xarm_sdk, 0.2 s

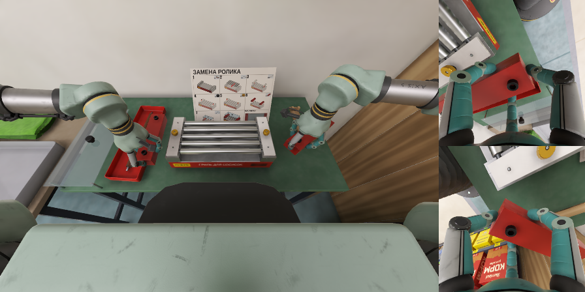R 400 -291 206, 0 0 -100, 59 -81 0, 59, tips 0 -35 146, 33 20 146, -34 20 146. L 355 266 194, 0 0 -100, -100 1 0, 59, tips 0 35 146, 34 -20 146, -34 -19 146. Base. Head 0 57. Camera 94 1 659, 54 0 -84, 0 -100 0
right.set_servo_cartesian([400.2, -291.0, 205.8, 179.8, -0.1, 36.4])
right.set_gripper_position(354)
right.move_thumb(0.0, -34.8, 145.6)
right.move_index(33.2, 19.7, 146.3)
right.move_middle(-34.2, 19.8, 146.2)
left.set_servo_cartesian([354.7, 266.2, 194.1, 179.9, 0.1, -90.4])
left.set_gripper_position(353)
left.move_thumb(0.0, 34.5, 145.7)
left.move_index(33.8, -19.6, 145.9)
left.move_middle(-33.7, -19.4, 146.0)
base.move(0.0, 0.0, 0.0)
head.move(0.0, 57.3)

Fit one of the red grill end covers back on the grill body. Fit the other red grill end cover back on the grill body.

right.set_servo_cartesian([409.8, -246.0, 206.4, 179.8, -0.1, 66.4])
right.set_gripper_position(266)
right.move_thumb(0.0, -10.2, 135.8)
right.move_index(-1.6, 1.3, 129.3)
right.move_middle(0.6, 1.5, 129.3)
left.set_servo_cartesian([392.3, 225.3, 204.7, 179.9, 0.1, -90.3])
left.set_gripper_position(264)
left.move_thumb(0.0, 9.4, 135.2)
left.move_index(-0.3, -1.4, 129.9)
left.move_middle(1.2, -1.0, 130.0)
base.move(-0.1, 0.1, 0.0)
head.move(-0.1, 57.2)
